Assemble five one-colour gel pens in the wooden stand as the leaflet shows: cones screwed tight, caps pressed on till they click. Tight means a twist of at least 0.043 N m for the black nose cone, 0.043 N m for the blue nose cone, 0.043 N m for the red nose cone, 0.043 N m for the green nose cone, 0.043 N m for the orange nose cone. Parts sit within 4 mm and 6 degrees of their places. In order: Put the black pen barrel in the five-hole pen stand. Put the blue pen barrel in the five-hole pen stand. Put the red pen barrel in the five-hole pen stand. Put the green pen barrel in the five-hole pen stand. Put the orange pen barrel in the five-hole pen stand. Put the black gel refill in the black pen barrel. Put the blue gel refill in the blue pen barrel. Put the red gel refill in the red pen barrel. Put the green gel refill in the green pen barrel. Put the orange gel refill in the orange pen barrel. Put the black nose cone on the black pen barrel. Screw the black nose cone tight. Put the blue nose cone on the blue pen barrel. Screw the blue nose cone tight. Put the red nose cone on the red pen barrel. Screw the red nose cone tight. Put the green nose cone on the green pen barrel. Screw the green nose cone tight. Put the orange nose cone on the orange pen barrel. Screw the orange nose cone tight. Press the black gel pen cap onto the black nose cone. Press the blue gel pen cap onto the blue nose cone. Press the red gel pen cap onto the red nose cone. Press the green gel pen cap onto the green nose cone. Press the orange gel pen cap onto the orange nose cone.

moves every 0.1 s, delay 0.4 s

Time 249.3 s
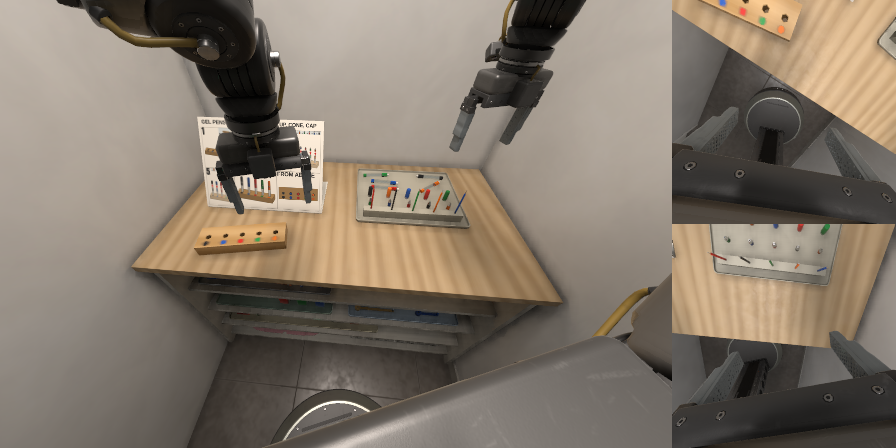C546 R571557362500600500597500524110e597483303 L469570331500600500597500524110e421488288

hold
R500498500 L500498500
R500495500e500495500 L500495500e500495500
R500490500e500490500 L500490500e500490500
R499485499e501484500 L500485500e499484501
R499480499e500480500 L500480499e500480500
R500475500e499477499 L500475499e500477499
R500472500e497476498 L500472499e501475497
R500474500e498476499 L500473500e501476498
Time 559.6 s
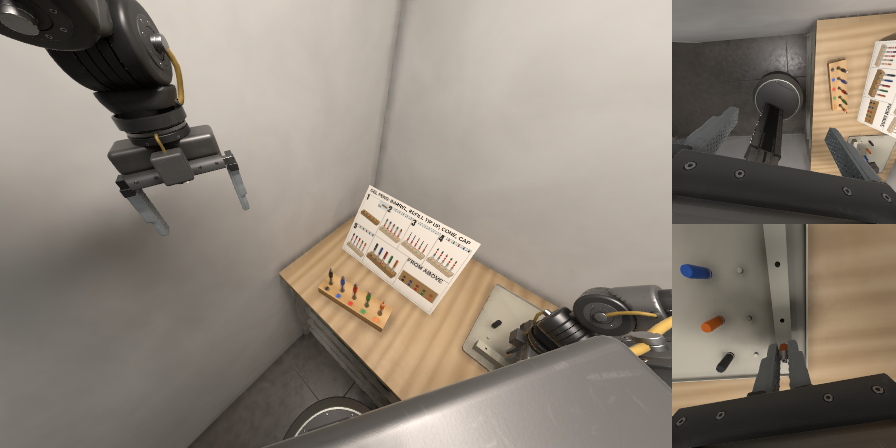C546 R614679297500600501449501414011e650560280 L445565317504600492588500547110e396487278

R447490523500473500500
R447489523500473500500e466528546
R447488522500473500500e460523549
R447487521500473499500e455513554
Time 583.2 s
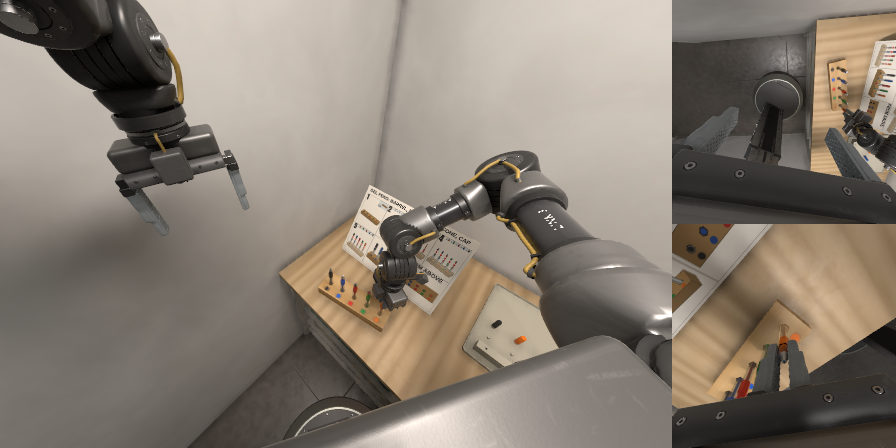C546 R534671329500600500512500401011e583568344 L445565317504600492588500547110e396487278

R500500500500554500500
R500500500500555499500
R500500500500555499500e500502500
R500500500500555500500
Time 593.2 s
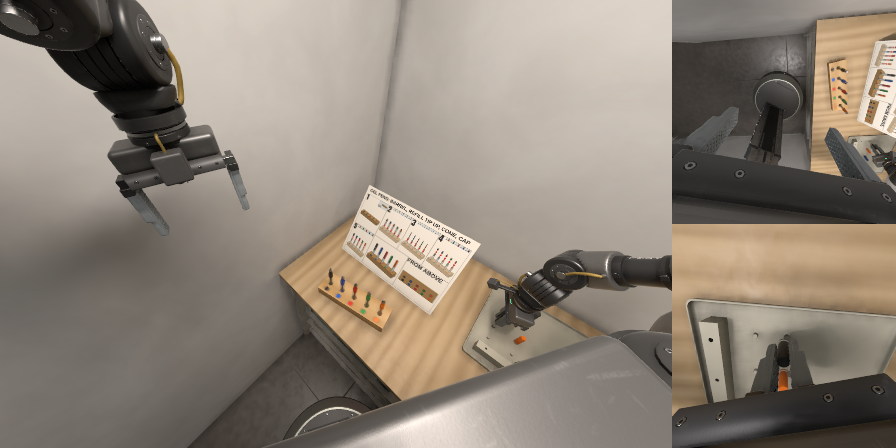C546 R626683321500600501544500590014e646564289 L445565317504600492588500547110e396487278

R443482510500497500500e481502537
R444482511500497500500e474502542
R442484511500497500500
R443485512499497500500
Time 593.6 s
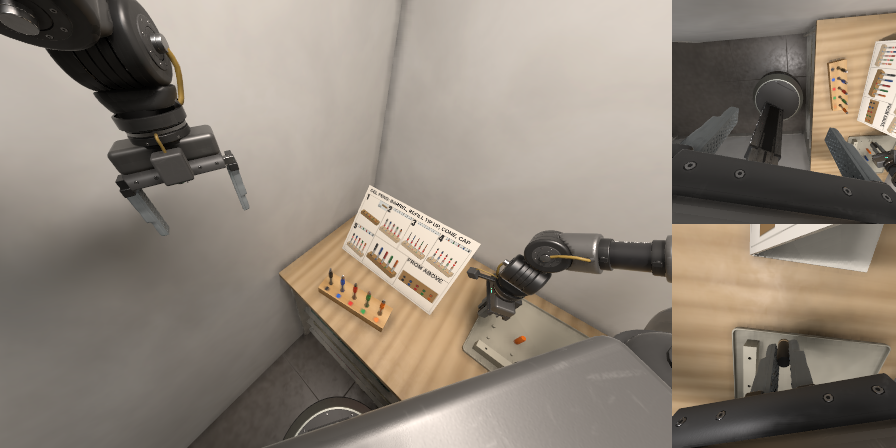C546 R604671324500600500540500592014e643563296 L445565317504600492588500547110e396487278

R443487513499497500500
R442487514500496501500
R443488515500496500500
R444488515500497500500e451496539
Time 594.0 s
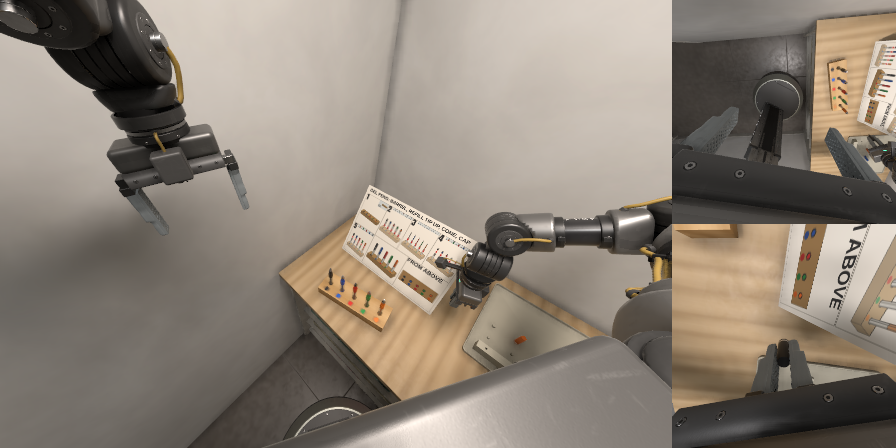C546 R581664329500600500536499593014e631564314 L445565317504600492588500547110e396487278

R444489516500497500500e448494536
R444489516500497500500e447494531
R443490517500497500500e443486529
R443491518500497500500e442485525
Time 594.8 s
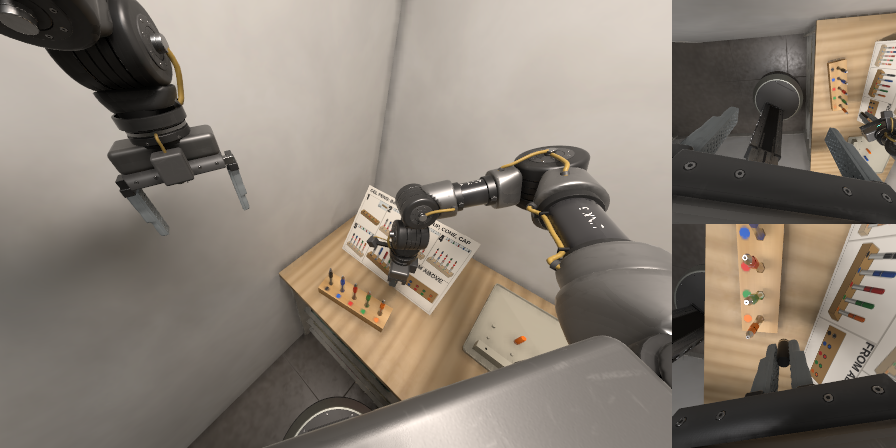C546 R535655342500600500527500596014e589560343 L445565317504600492588500547110e396487278

R443498520501497500500
R446503519500497500500
R457510515500497501500
R471515510
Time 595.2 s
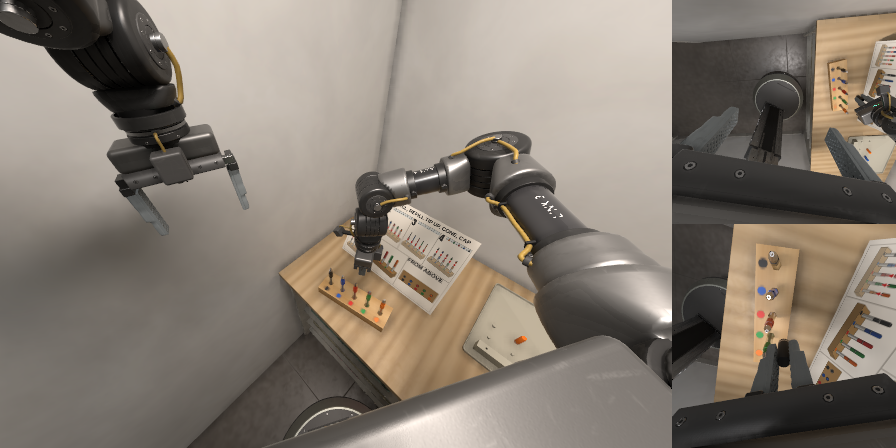C546 R512653350500600500524500597014e567559348 L445565317504600492588500547110e396487278

R487511505
R496505502
R501500501501500500500
hold
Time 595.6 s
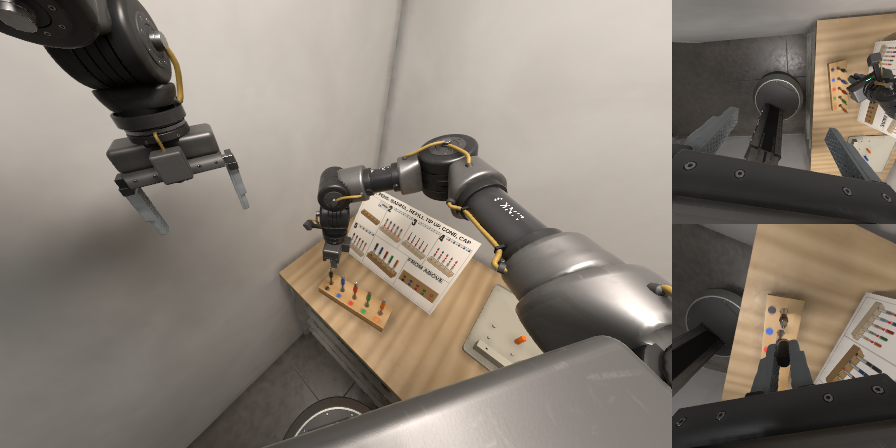C546 R494656356500600499520501598014e549562347 L445565317504600492588500547110e397487278

hold
R499507500
R500515500500500501500
R501520499e498510499
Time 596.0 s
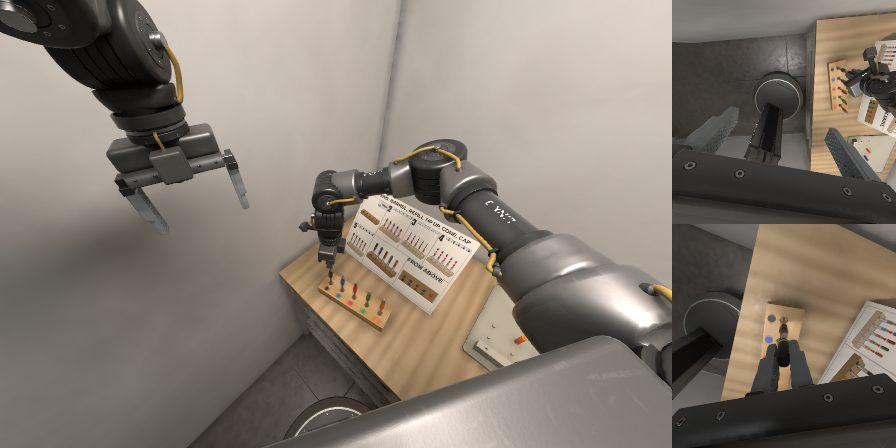C546 R493657357500600500520500598014e547563347 L445565317504600492588500547110e396487278

R501518500
R500514500
R500510500
R500507500
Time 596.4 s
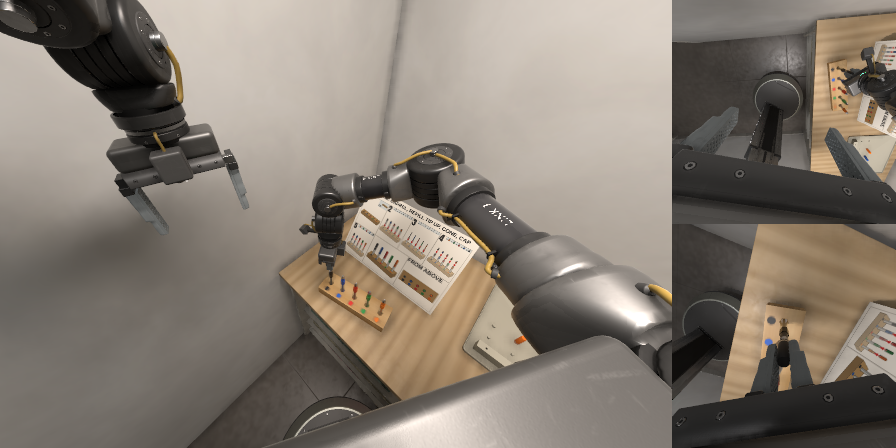C546 R493662357499600500520500598014e547566347 L445565317504600492588500547110e396487278

R500506500
R500506499
R500506499
R501506499
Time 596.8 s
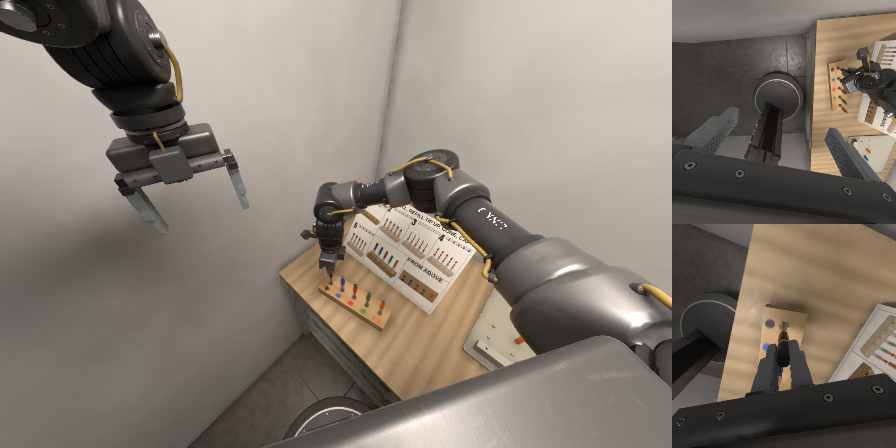C546 R493667357499600500520500598014e546568346 L445565317504600492588500547110e396487278

hold
hold
hold
R500503500
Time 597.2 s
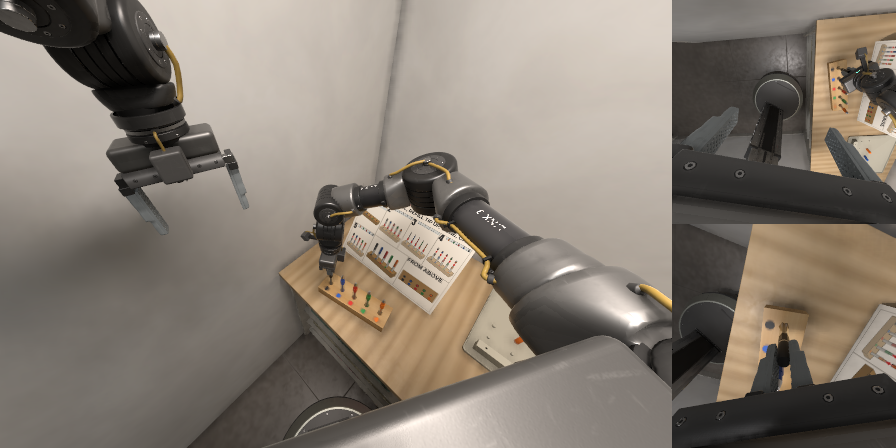C546 R493668357499600501520499598014e545569346 L445565317504600492588500547110e396487278

R500500500499500500515
R500500500499500500514
hold
hold
hold
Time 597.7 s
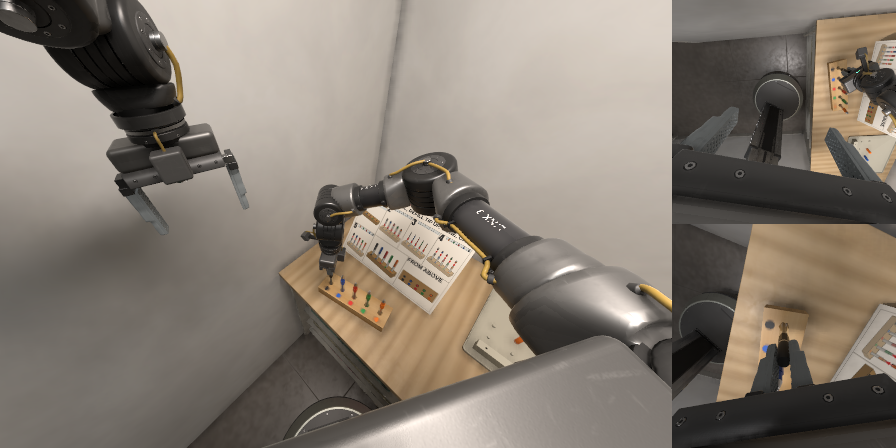C546 R493668357499600501520500598014e546569346 L445565317504600492588500547110e396487278

hold
hold
hold
R500486500
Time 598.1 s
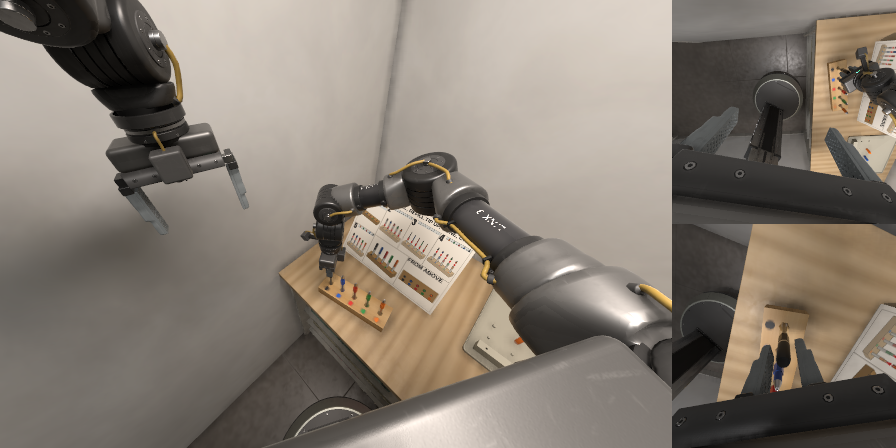C546 R493668357499600500520501598028e546569346 L445565317504600492588500547110e396487278

R503474500
R514473497
R527481492
R542490489
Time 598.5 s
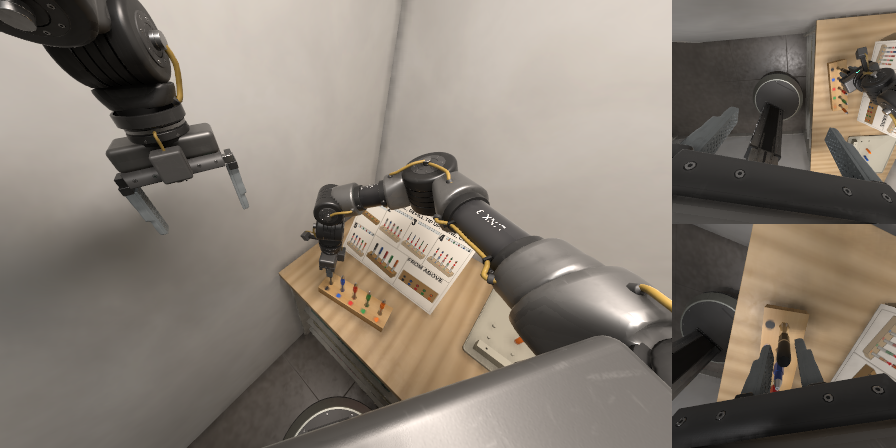C546 R493666357499600500520501598028e546568346 L445565317504600492588500547110e396487278

R551496487e551494500
R556501485500500500500e554497497
R555503484500500500504e553498494
R555505483e552501491
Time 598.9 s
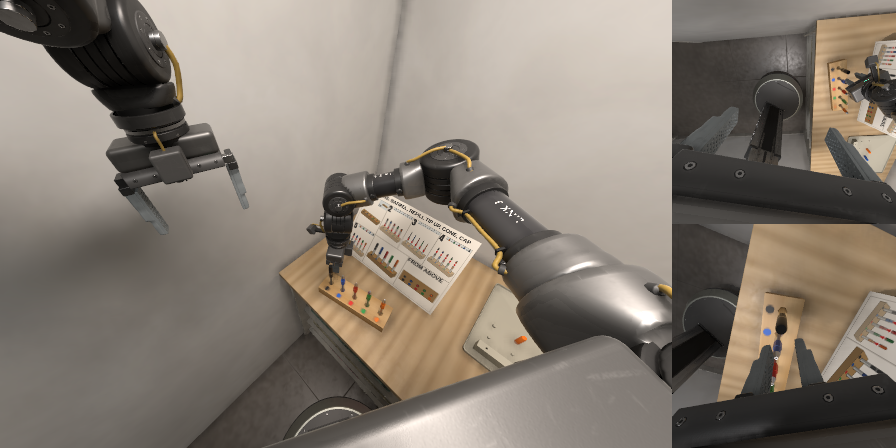C546 R500658355499600500520500598028e553563348 L445565317504600492588500547110e397487278

R554505483e552500488
R554506483500500499497
R554506483
R554507482
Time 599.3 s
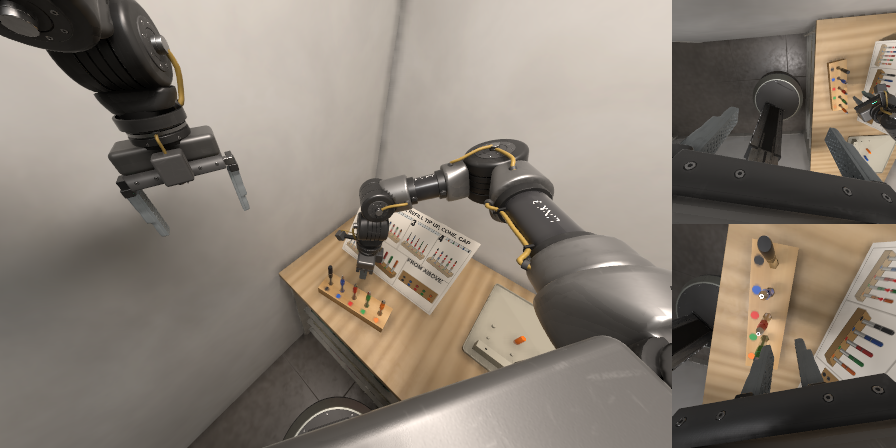C546 R522659349498600501520500598030e574562346 L445565317504600492588500547110e396487278

R554507482499500500500
R552507481
R553508481
R553508481e545499465
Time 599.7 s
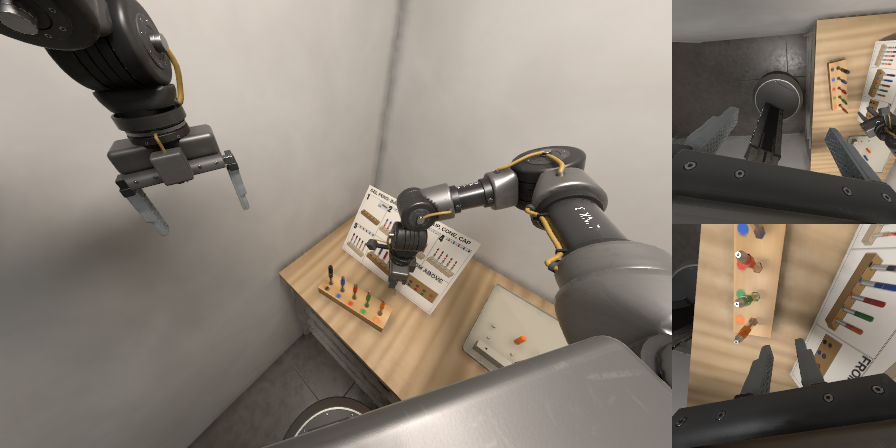C546 R547662341499600501520499598029e601563338 L445565317504600492588500547110e396487278

R553508481500500499505e543497463
R552508480e541499459
R552508480e539498456
R553508479e538497452
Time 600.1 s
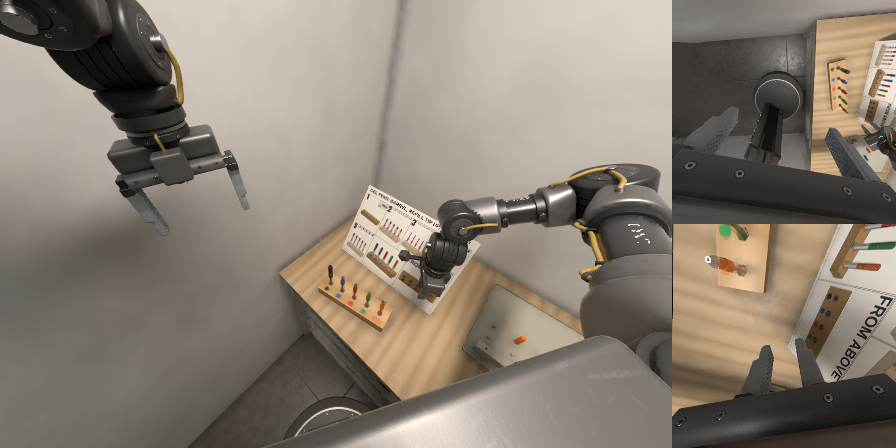C546 R566664334499600500520500598029e616564328 L445565317504600492588500547110e396487278

R552508479e533496452
R552508478e529496451
R551508478e525494453
R552508478500500500503
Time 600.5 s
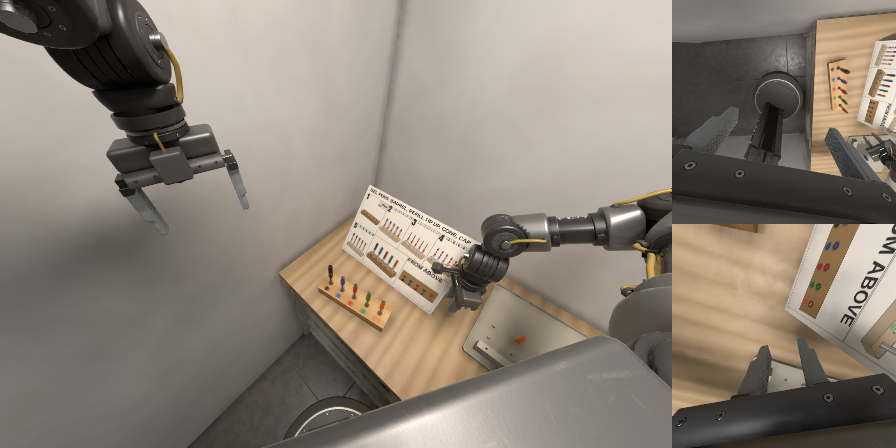C546 R590668325500600500520500598034e636563307 L445565317504600492588500547110e396487278

R552508478
R551508477
R551509477500500500495
R552509476
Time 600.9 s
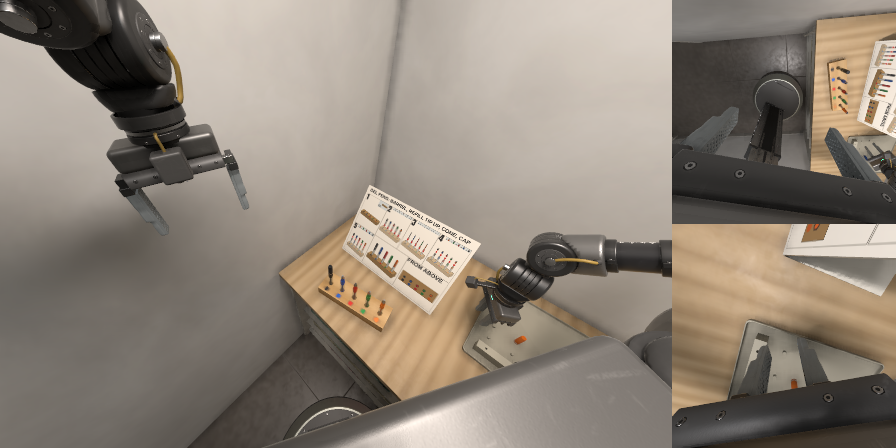C546 R611671316500600500520500598034e647560288 L445565317504600492588500547110e396487278

R551509477
R551511476
R547512477501500499500
R539514481e501497500
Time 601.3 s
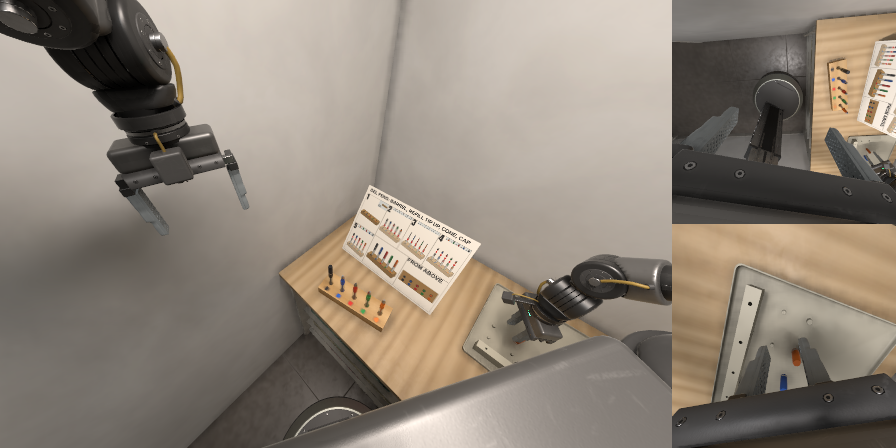C546 R632675307499600500520501598032e651558273 L445565317504600492588500547110e396487278

R527515487e499500509
R513511494e499501511
R504504498
hold
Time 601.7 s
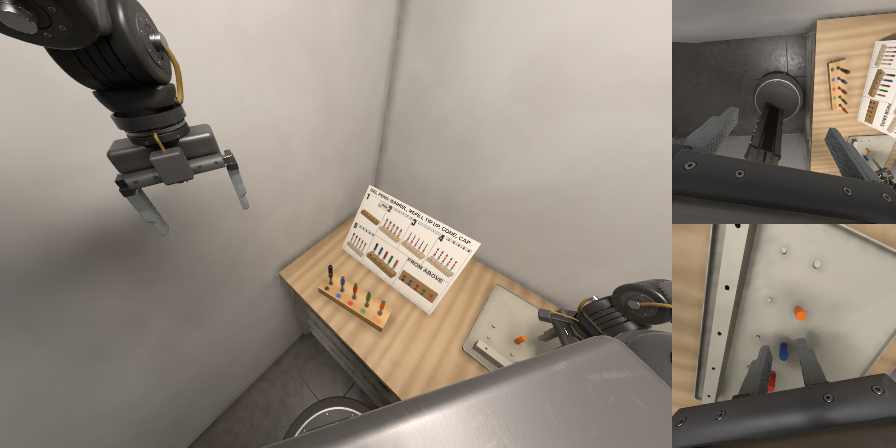C546 R651680298500600500520500598032e652556268 L445565317504600492588500547110e396487278

hold
hold
hold
R500509500
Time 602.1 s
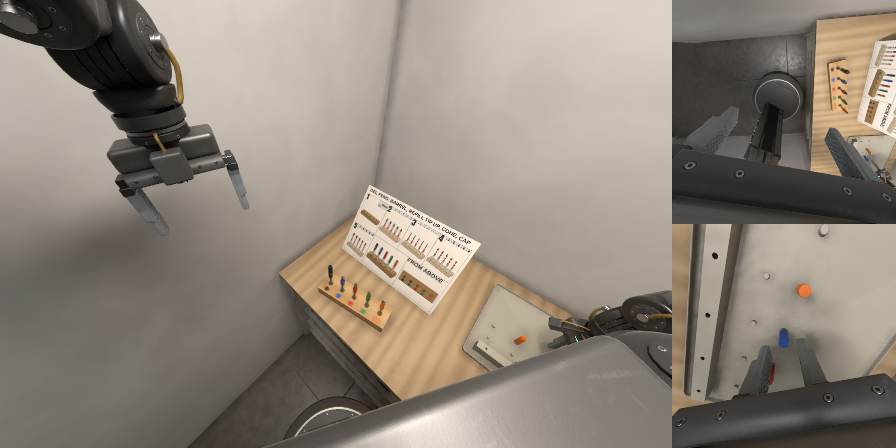C546 R654683296500600500520500598032e652556270 L445565317504600492588500547110e396487278

R500518500
R500523500
R500522500
R500516500
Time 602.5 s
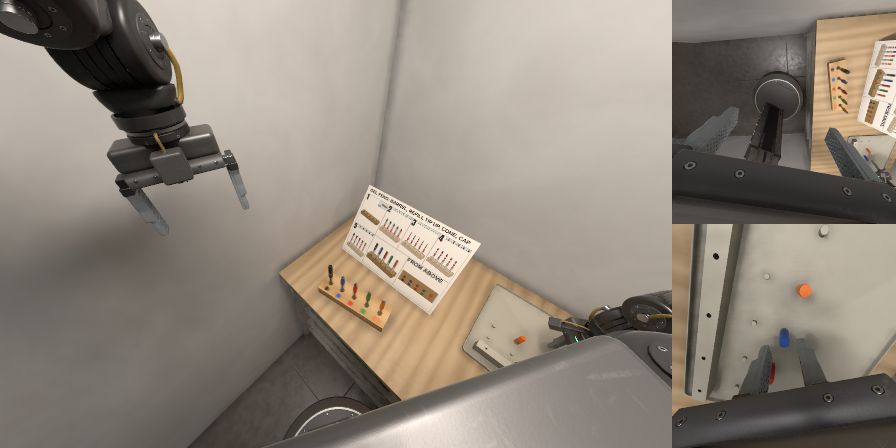C546 R654684296500600501520499598032e652556271 L445565317504600492588500547110e396487278

R500509500
R500504499
hold
hold
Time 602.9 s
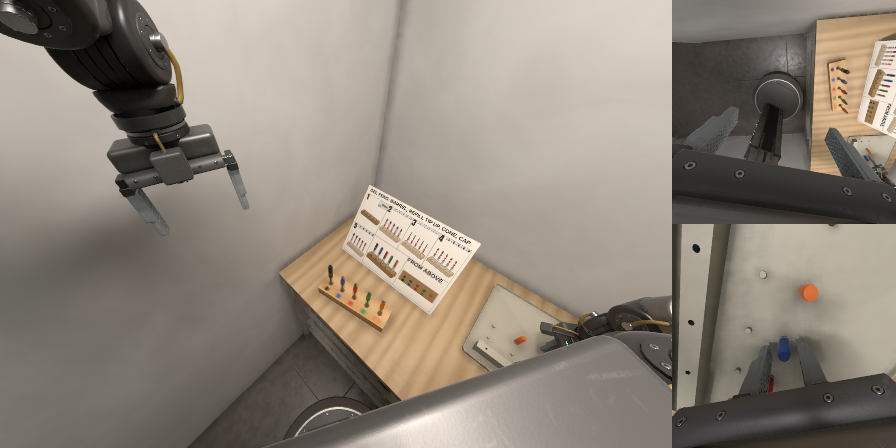C546 R654692296500600500520500598032e650562279 L445565317504600492588500547110e396487278

R500500500500500500468
hold
hold
hold
hold
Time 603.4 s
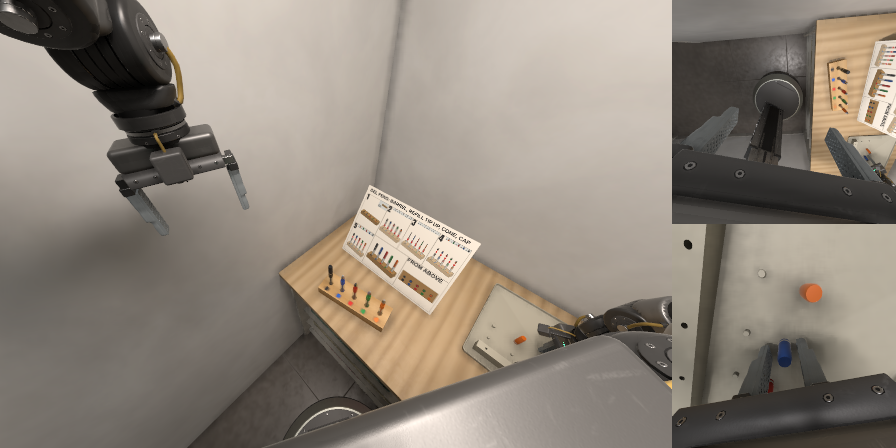C546 R654693296500600500520500598032e649563280 L445565317504600492588500547110e396487278

hold
hold
hold
R499493500
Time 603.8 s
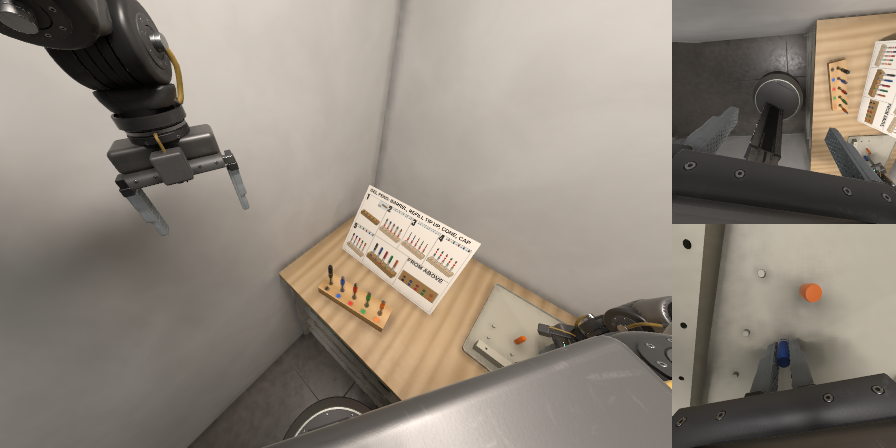C546 R654694296500600500520500598014e649563280 L445565317504600492588500547110e396487278

R499486500
R500482500
R498482501
R488481505e503488490 Le500500500
R476480512
R463483518499500500500
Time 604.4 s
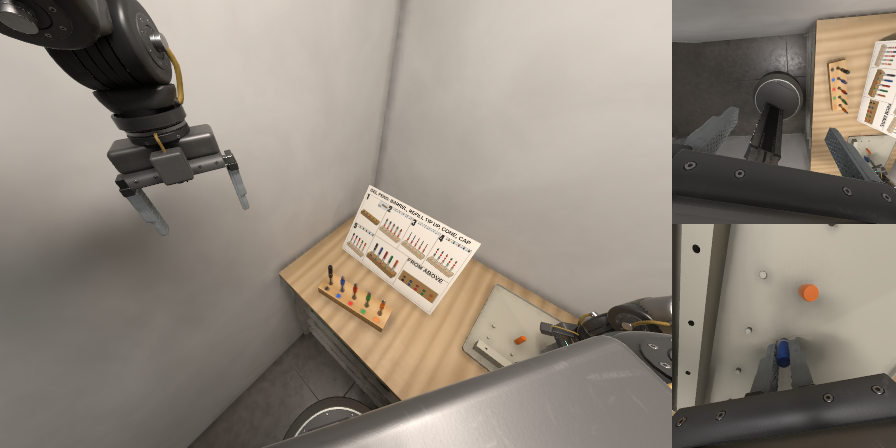C546 R654689296500600501520499598014e651560276 L445565317504600492588500547110e396487278

R454486523
R449489523
R449490522
R448491522
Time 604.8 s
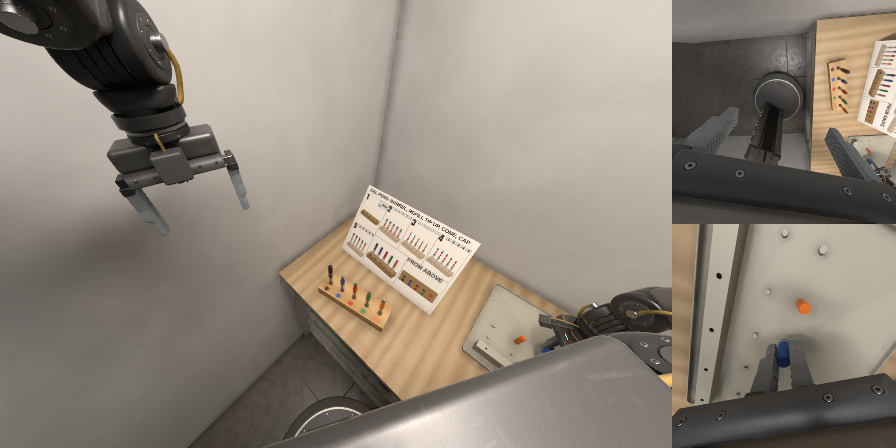C546 R646681301500600500520500598014e651556273 L445565317504600492588500547110e396487278

R448491521
R447491521
R446492521
R446492521
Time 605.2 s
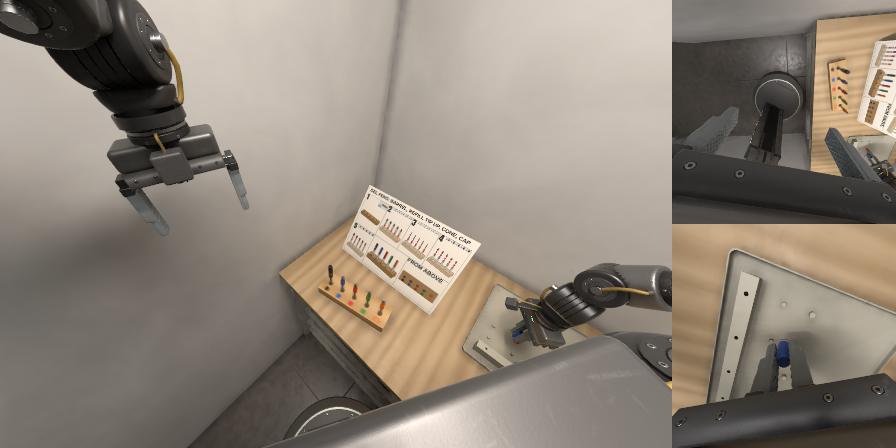C546 R625677310500600500520500598014e650559279 L445565317504600492588500547110e396487278

R447491520e478515541
R448491519e475512543
R447491519
R447491518
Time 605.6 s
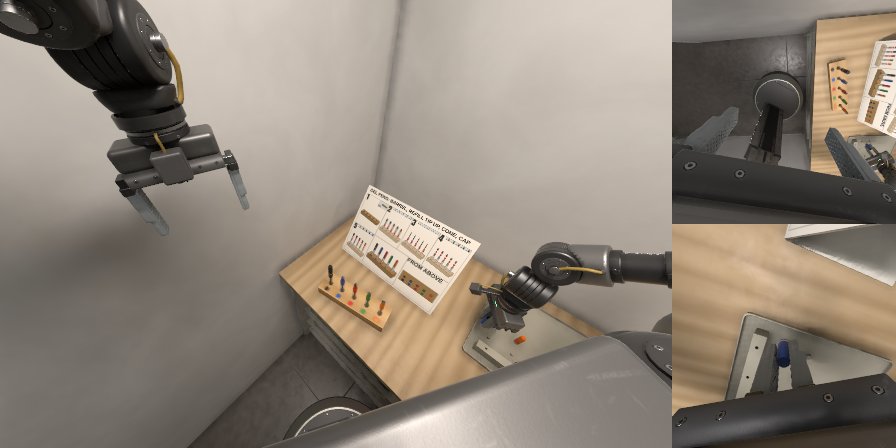C546 R603674318500600500520500598014e644566292 L445565317504600492588500547110e396487278

R447490518e462507545
R446490517e458504545
R446490517
R447490516
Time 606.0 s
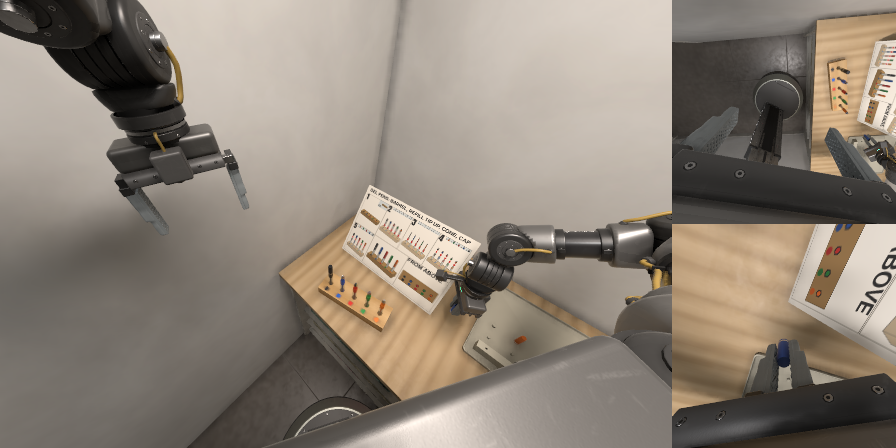C546 R582670326500600500520500598014e633570310 L445565317504600492588500547110e396487278

R446489516e451496537
R446489516e448491535
R446488517e446487532
R446488516e446488527
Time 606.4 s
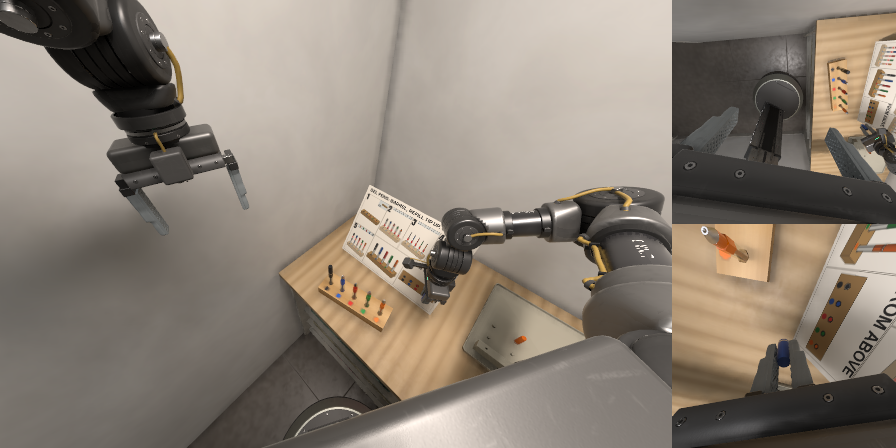C546 R560666333500600500520500598014e615572327 L445565317504600492588500547110e396487278

R446489515e445483524
R446489515e443482520
R446489516e445485515
R445490515
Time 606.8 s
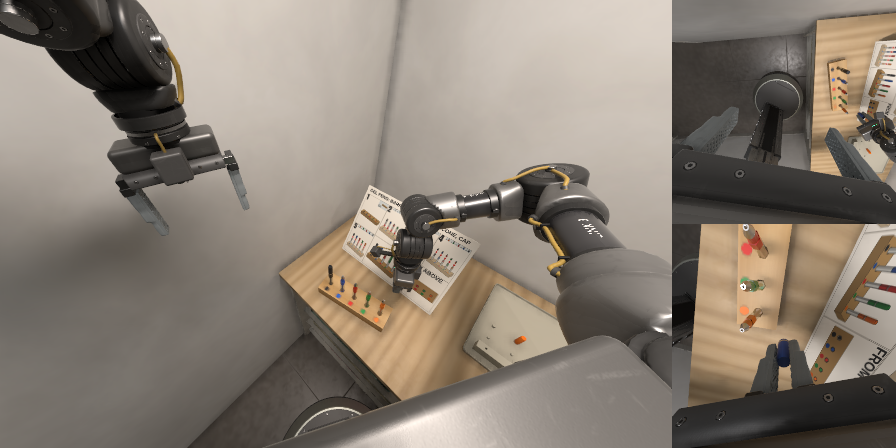C546 R539661340500600500520500598014e594568340 L445565317504600492588500547110e396487278

R447493514
R457499511
R470504508
R485505504
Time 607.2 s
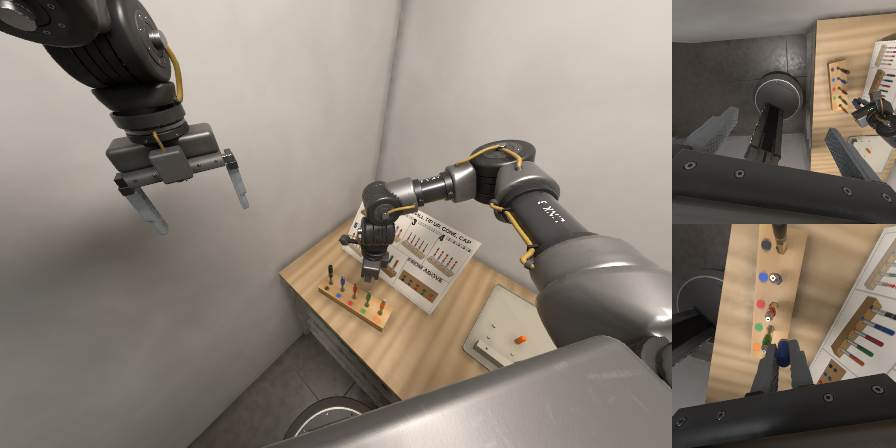C546 R517657346500600500520500598014e571562347 L445565317504600492588500547110e396487278

hold
hold
hold
hold
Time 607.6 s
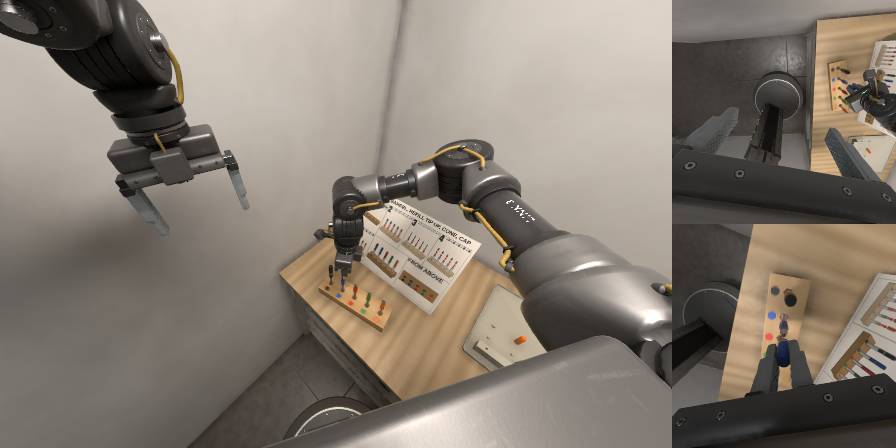C546 R503658350500600500520500598014e558564347 L445565317504600492588500547110e397487278

R500507501
R500515501
R501520500
R501518500
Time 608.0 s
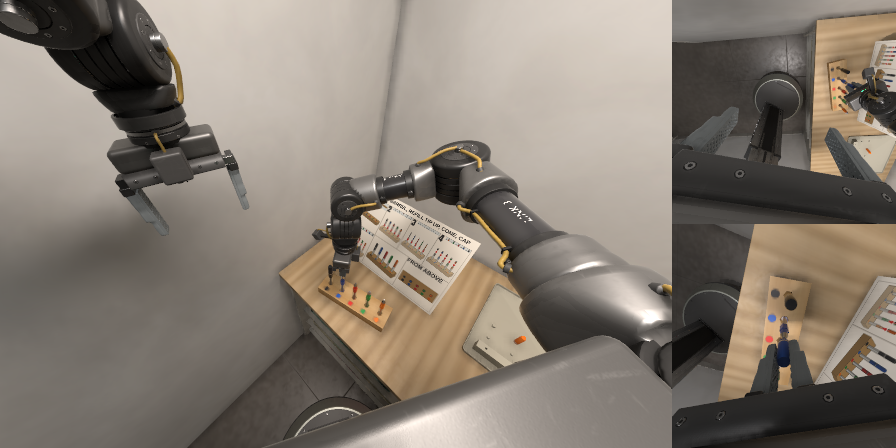C546 R503658350500600500520500598014e558564348 L445565317504600492588500547110e396487278

R501514500
R500509500
R499507500
R500506500
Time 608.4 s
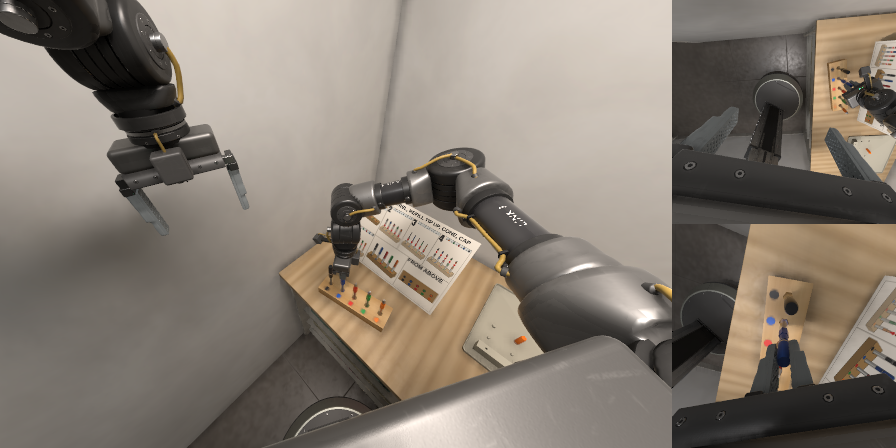C546 R503664350500600500520500598014e558567347 L445565317504600492588500547110e396487278

R500507499
R501506499
R501507499500500500500
hold
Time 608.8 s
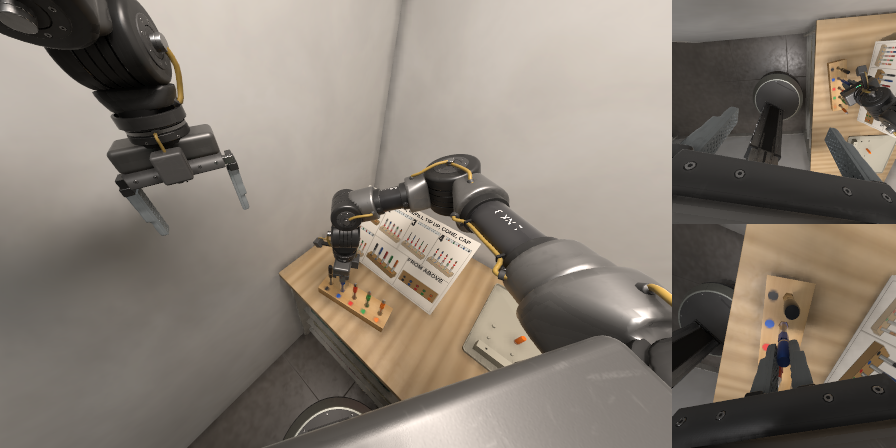C546 R503668350500600500520500598014e557571347 L445565317504600492588500547110e396487278

hold
hold
R501503500
R501501500500500500514
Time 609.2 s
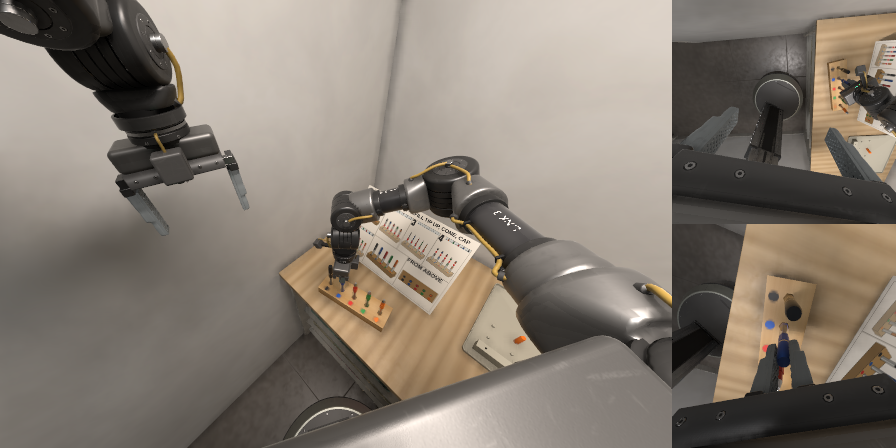C546 R503668350500600500520500598014e557571347 L445565317504600492588500547110e396487279

R501500500
hold
R501500500
hold
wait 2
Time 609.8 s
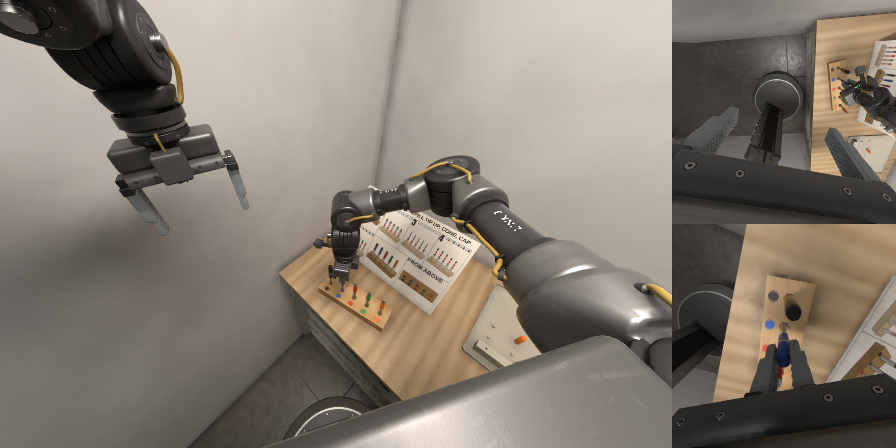C546 R503668350500600500520500598022e557571346 L445565317504600492588500547110e396487278

R500486500
R502474499e506480503
R513473497500499500500e516478503
R528482493500497500500
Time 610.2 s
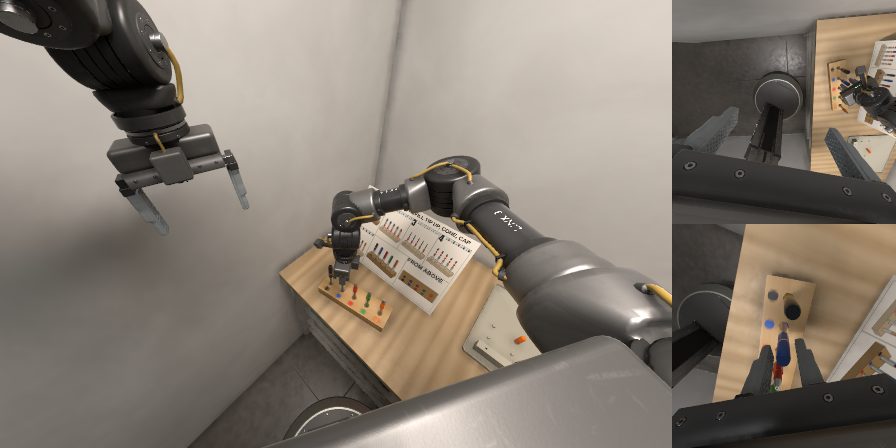C546 R503668350500600500520500598028e557571347 L445565317504600492588500547110e396487278

R543491490499496500500
R552498487499495500500
R557504486500495500500
R557506484500495500500
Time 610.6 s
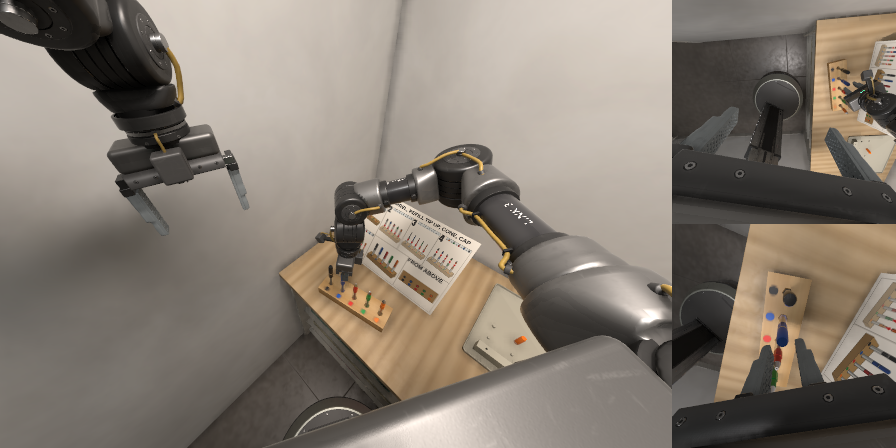C546 R509659349500600501518499598028e564564348 L445565317504600492588500547110e397487278

R556507483500495500500e553500484
R555507482499495499500e551498482
R554507482500496500500
R555508482500496500504
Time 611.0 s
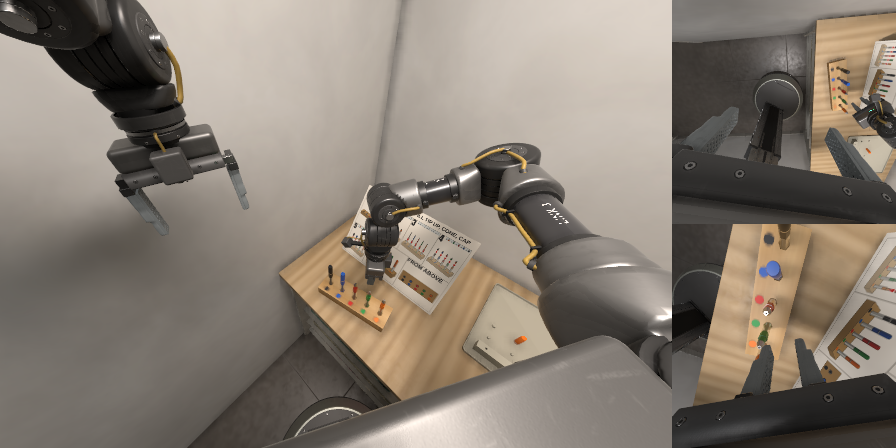C546 R530659343499600501511500599028e585564344 L445565317504600492588500547110e396487278

R555510481500495500500
R554509481500495499500
R554509480500495500500
R553509479500496500500
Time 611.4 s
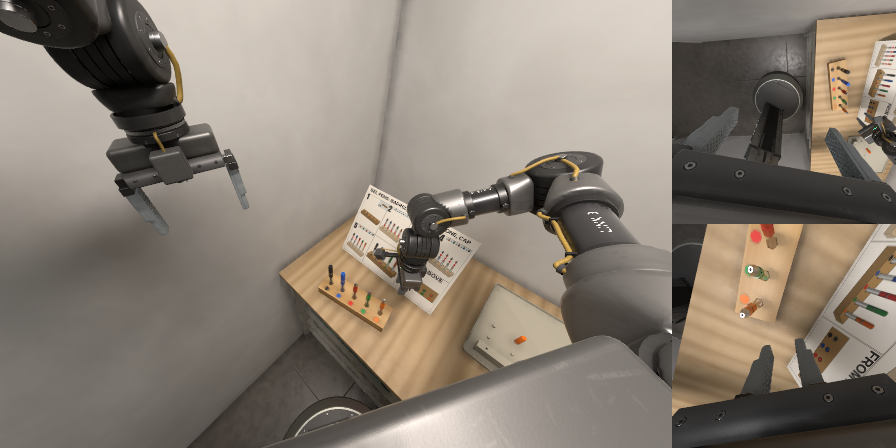C546 R550662337499600500506500600028e601564338 L445565317504600492588500547110e397487278

R552509479500496500500e541496457
R552509478500495499500
R553509478500495500500
R553509478500495500500
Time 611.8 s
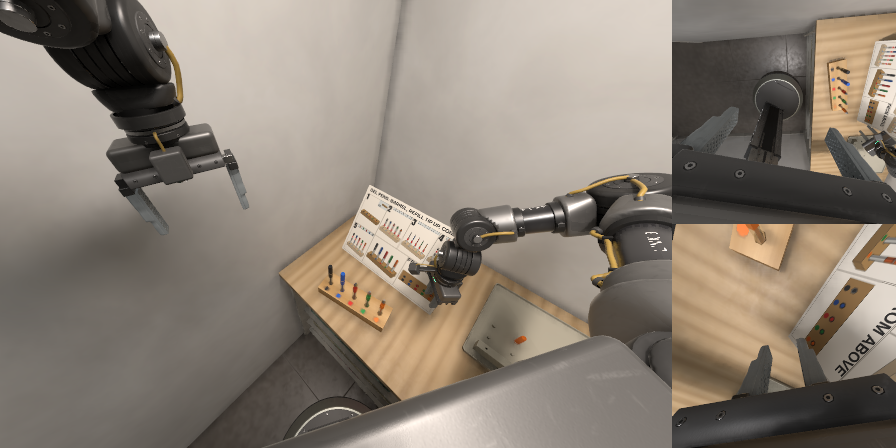C546 R575666328499600500498500600032e627565318 L445565317504600492588500547110e396487278

R554508477500496500500
R553508476500496500500
R552508476500495500500
R552508476500495499500
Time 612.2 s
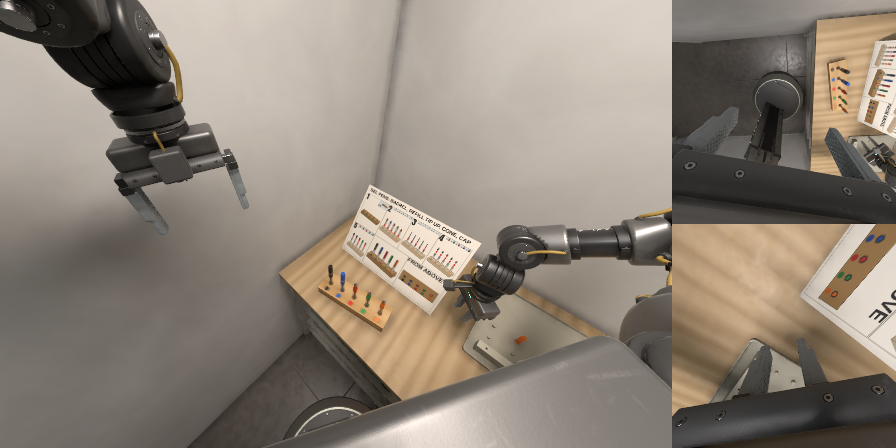C546 R596670319499600500491500600032e641563299 L445565317504600492588500547110e396487278

R552507475500495499500
R551507475500495500500
R552507474500495500500
R552506474500496500500
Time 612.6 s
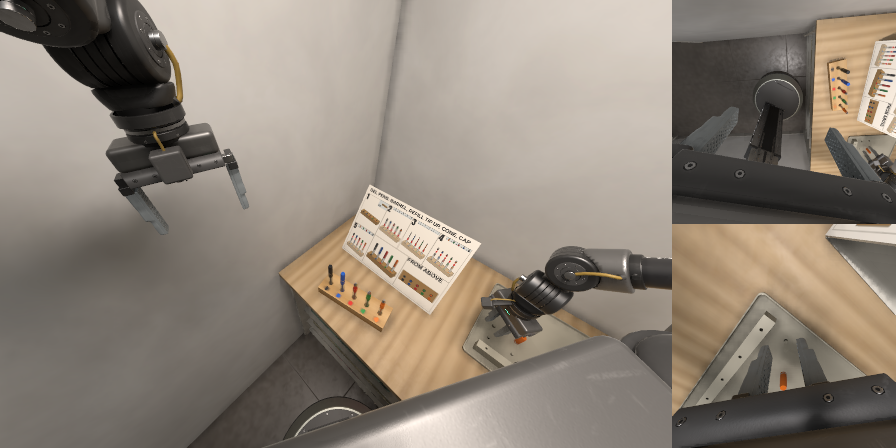C546 R618673309500600500485500599032e650559280 L445565317504600492588500547110e396487278

R551506474501496500500
R551506475501495500500
R551507473500495499500
R549508475500495499500e498494504
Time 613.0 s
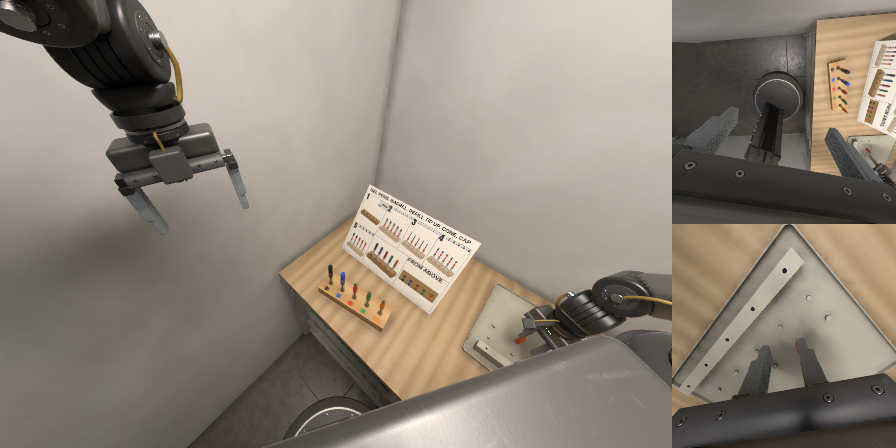C546 R639676299500600499478500598032e653555267 L445565317504600492588500547110e396487278

R539511479500496500500e497498516
R529512484500496500500e496503519
R514509493e498505512
R505503498
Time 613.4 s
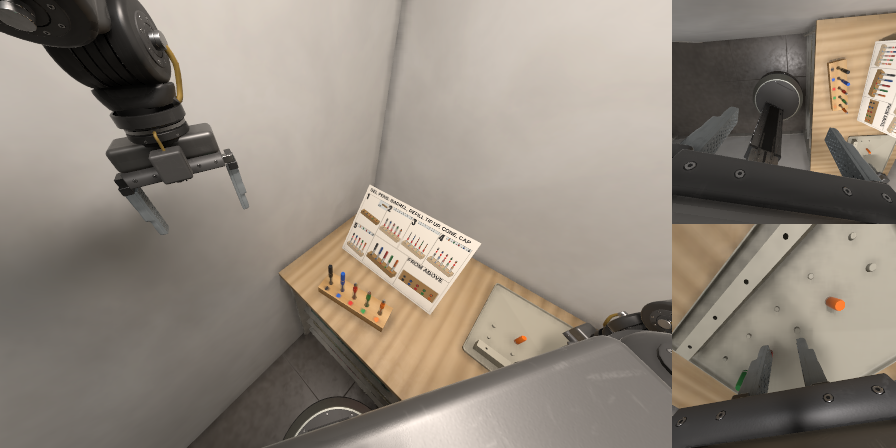C546 R659679288500600500472500596032e653552263 L445565317504600492588500547110e396487278

hold
hold
hold
R500509500
